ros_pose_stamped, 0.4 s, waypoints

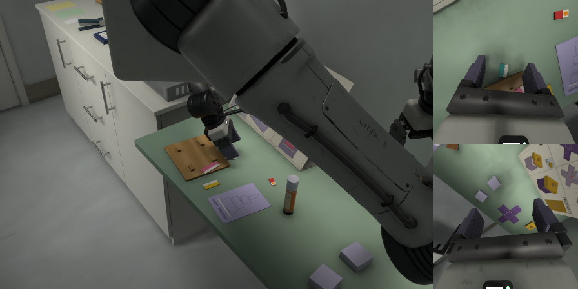R 445 -11 342, 3 15 -99, 99 16 5, 94. L 86 342 47, 51 -3 -86, -5 -100 0, 71. Base. Camera 82 -643 825, -4 79 -62, 100 5 0
right_pose: {position: {x: 0.4450, y: -0.0114, z: 0.3424}, orientation: {x: -0.645, y: -0.760, z: -0.065, w: 0.037}}
right_gripper: {position: 0.0940}
left_pose: {position: {x: 0.0857, y: 0.3419, z: 0.0468}, orientation: {x: 0.963, y: -0.021, z: 0.267, w: 0.008}}
left_gripper: {position: 0.0710}
base: {forward: 0.0000, left: 0.0000, turn_left: 0.000}

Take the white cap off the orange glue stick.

right_pose: {position: {x: 0.4450, y: -0.0113, z: 0.3424}, orientation: {x: -0.645, y: -0.760, z: -0.065, w: 0.037}}
left_pose: {position: {x: 0.0866, y: 0.3422, z: 0.0431}, orientation: {x: 0.963, y: -0.021, z: 0.267, w: 0.009}}
left_gripper: {position: 0.0315}
base: {forward: -0.0001, left: 0.0002, turn_left: 0.000}
